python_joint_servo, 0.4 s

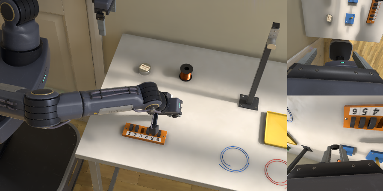R joints 6 66 36 58 -41 47 -67, 696 -18 66, 32 41 -85, -94 1 -35, 24. L joints -19 14 4 89 -19 85 26, 420 150 282, 0 0 -100, 0 -100 0, 110. Torso joints 463. Camera 781 -871 1268, -14 59 -79, 97 24 1
right.servo_j([0.102, 1.156, 0.636, 1.005, -0.724, 0.813, -1.169])
right.gripper.move(0.024)
left.servo_j([-0.337, 0.249, 0.071, 1.553, -0.339, 1.489, 0.460])
left.gripper.move(0.110)
torso.move(0.463)

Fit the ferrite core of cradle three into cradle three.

right.servo_j([0.072, 1.072, 0.583, 1.133, -0.842, 0.796, -1.277])
right.gripper.move(0.000)
